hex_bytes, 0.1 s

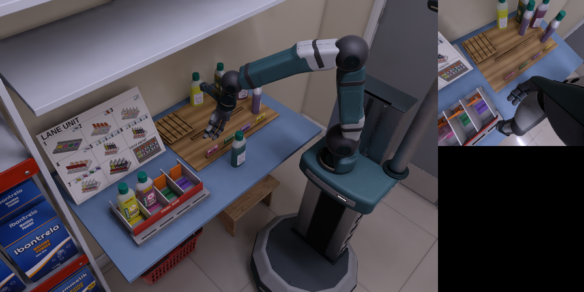R -28 921 930, -50 73 -47, 34 66 67, 47, tips 15 16 125, 21 78 125, 4 78 125. Base. Camera 2022, 1 72 69, 100 -1 0

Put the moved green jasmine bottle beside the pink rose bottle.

8008008008008008008358008008008008008008008008006FD800803
